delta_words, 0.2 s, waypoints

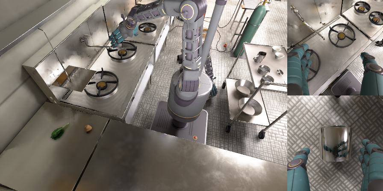R 900 1800 1562, 26 95 15, 51 0 -86, 202, tips 0 -120 231, 37 117 235, 0 117 235, -37 117 235. L -188 799 1304, -32 79 52, 85 -1 52, 202, tips 0 120 231, 37 -117 235, 0 -117 235, -37 -117 235. Camera 1995, -2 78 63, 100 2 0

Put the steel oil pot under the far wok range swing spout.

R right 8 down 37 away 3 tipaway 1 tipright 1t500500500i500499500m500500500r500500500 L right 0t500500500i500500500m500500500r500500500
